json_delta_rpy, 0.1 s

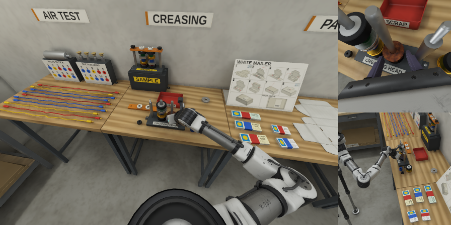R 759 58 909, 63 33 -70, 46 -89 -1, 60. Base. Head 8 45. Camera 250 11 1457, 70 10 -71, 14 -99 0

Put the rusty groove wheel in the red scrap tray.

{"arm": {"position": {"x": 1.9, "y": 1.0, "z": 0.9}, "rotation": {"roll": 0.0, "pitch": 0.0, "yaw": -0.3}}}
